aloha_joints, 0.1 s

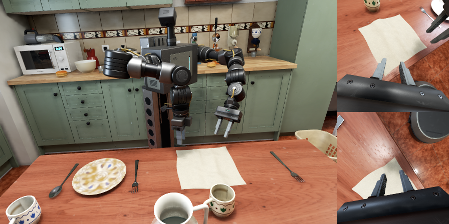R joints 114 56 -121 115 -75 7 123, 454 -404 78, 0 0 -100, -38 92 0, 36. L joints 93 -17 -110 55 -31 20 -91, 570 -261 82, 4 -66 -75, -100 -5 -1, 36. Torso joints 614. Camera 922 -953 535, -64 65 -41, 73 68 -5
[1.624, -0.294, -1.924, 0.954, -0.545, 0.343, -1.588, 0.33, 1.985, 0.985, -2.106, 2.002, -1.315, 0.127, 2.152, 0.33, 0.614]

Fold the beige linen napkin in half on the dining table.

[1.608, -0.295, -1.930, 0.941, -0.531, 0.347, -1.602, 0.33, 1.970, 0.985, -2.109, 1.997, -1.304, 0.114, 2.151, 0.33, 0.614]
